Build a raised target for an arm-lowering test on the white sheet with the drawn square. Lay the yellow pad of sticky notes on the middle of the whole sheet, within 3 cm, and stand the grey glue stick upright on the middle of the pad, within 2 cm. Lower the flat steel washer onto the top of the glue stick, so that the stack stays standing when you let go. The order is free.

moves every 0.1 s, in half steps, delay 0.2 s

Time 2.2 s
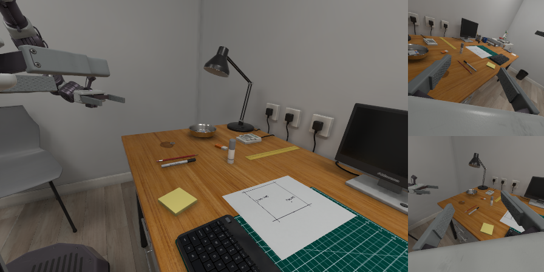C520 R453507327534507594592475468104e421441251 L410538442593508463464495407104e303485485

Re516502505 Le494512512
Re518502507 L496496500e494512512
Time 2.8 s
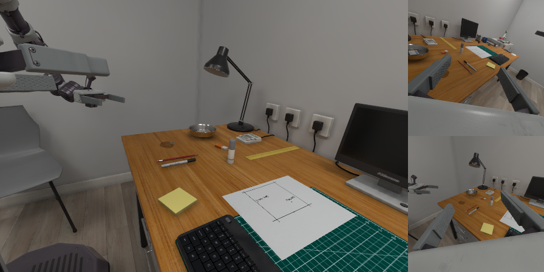C520 R453507327534507594592475468104e427442253 L410538442593508463463495407104e301489489

Re523506515 Le495518514
Re523506517 Le495518514
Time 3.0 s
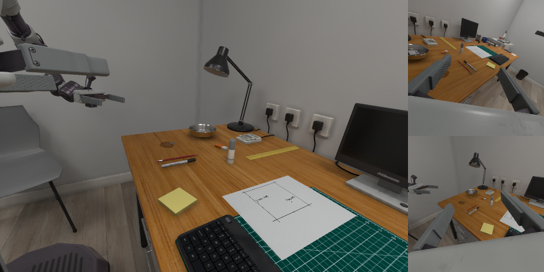C520 R453507327534507594592475468104e430442255 L410538442593508463463495407104e300491491

Re517506515 Le495518514
Re506504510 Le497518514
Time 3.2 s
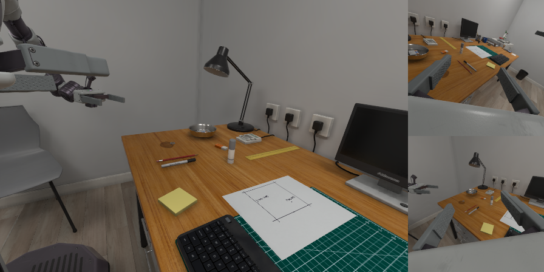C520 R453507327534507594592475468104e433442257 L410538442593508463464495407104e299493492

Re498502504 Le497518514
Re494500504 L498498500e496518512
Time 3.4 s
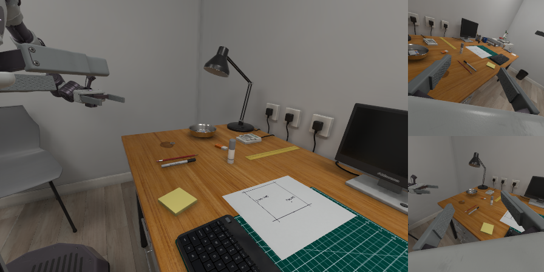C520 R453507327534507594592475468104e434443258 L410538442593508463464495407104e299495494

Re492500504 Le496516512
Re490500504 Le498518512
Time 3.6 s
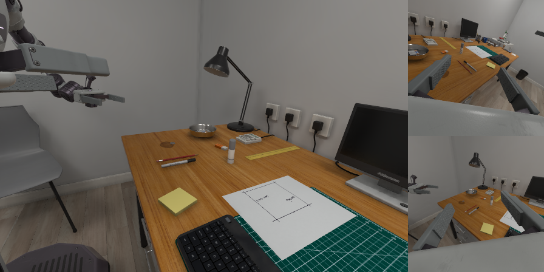C520 R453507327534507594592475468104e433443259 L410538442593508463464495407104e298497495

Re490500506 Le498518512
Re490500508 Le496518510
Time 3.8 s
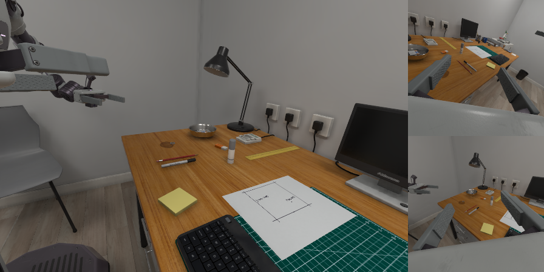C520 R453507327534507594592475468104e432443259 L410538442593508463463495407104e298498497

Re490502508 Le498516510
Re488502508 Le498514510
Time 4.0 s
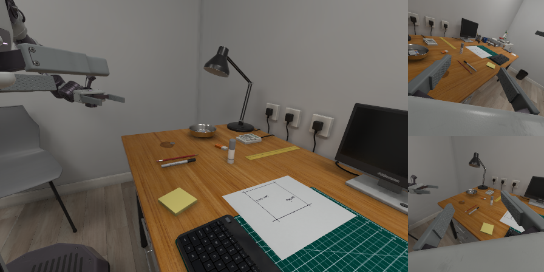C520 R453507327534507594592475468104e431442260 L410538442593508463463495407104e298500498

Re488502506 L498500500e498514508
Re488502506 Le498512506
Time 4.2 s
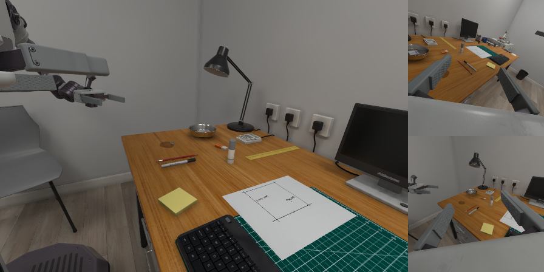C520 R453507327534507594592475468104e430442261 L410538442593508463463495407104e298502499

R498500500e488502504 Le500510506
Re488502504 L498500500e500510506
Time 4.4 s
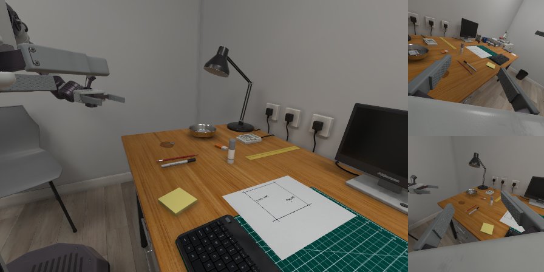C520 R453507327534507594592475468104e429442262 L410538442593508463463494407104e297503500

Re490502504 Le500510504
hold
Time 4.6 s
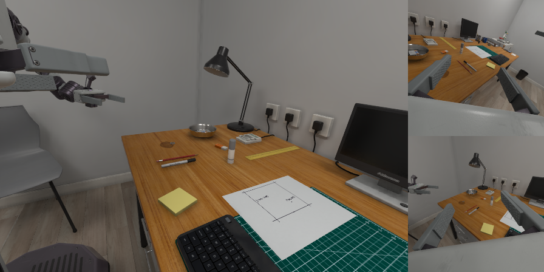C520 R453507327534507594592475468104e427442263 L410538442593508463463495407104e297504500

Re494502502 Le500506502
hold
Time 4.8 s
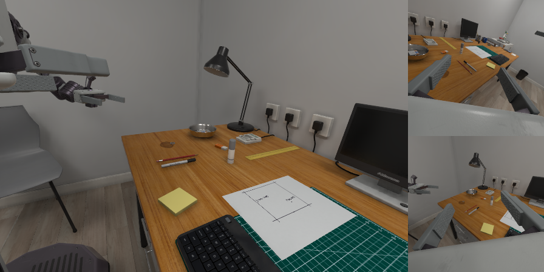C520 R453507327534507594592475468104e427442263 L410538442593508463463495407104e297505501

L498502500
L498500500
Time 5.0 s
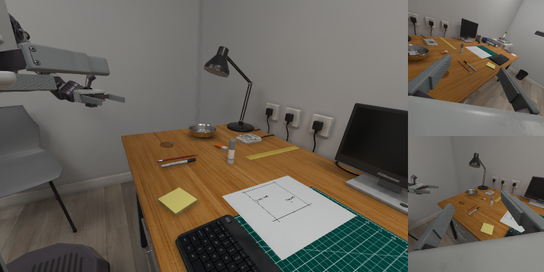C520 R453507327534507594592475468104e426443263 L410538442593508463463495407104e297505501

hold
hold
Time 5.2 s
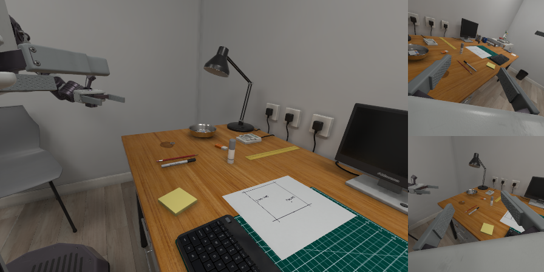C520 R453507327534507594592475468104e426443263 L410538442593508463463495407104e297505501

R504516508e494510492
R513532518496502502500e494518488
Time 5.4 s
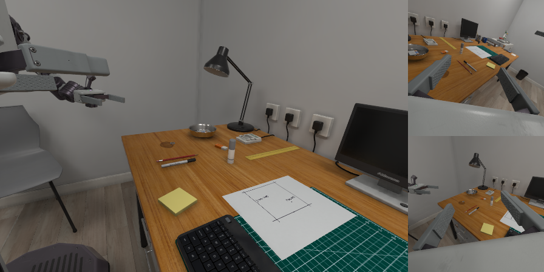C520 R453507327534507594592475468104e426443263 L410538442593508463463495407104e297505501

R523548525492508508500e510520496
R529560529487512515500e522516505
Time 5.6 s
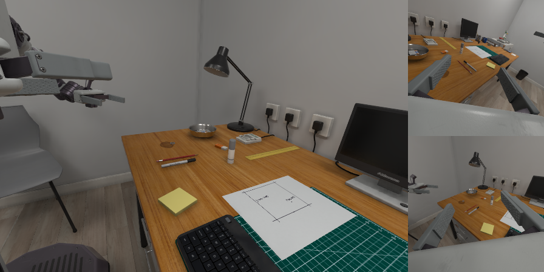C520 R455511329535508593592476468104e425445262 L410538442593508463463495407104e297505501

R533570533483514521500e524514509
R533574533479518523500e524510511
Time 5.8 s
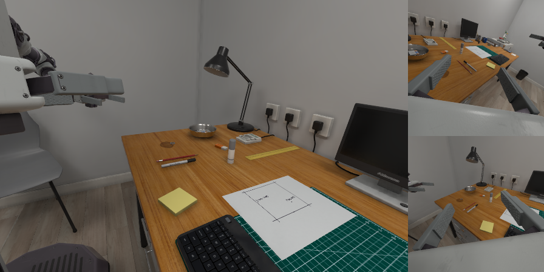C520 R458517332538514591591479465104e427447262 L410538442593508463463495407104e297505501

R531576533477520523500
R531576533475520525500
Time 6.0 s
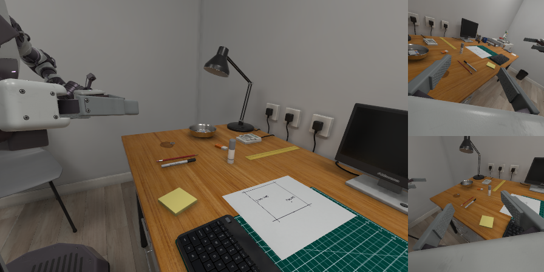C520 R462525336542524588591484461104e430449263 L410538442593508463463495407104e297505501

R533578531475520525500
R533578531477520525500
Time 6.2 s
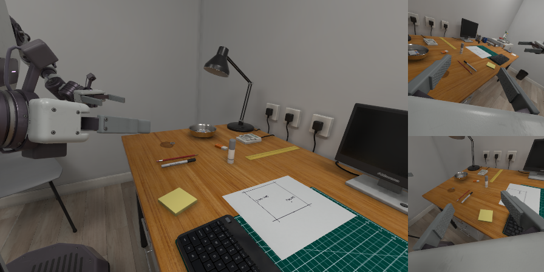C520 R466534340546535582589488456104e432451264 L410538442593508463463495407104e297505501

R533578531477518525500e535528515
R531576531477518527500
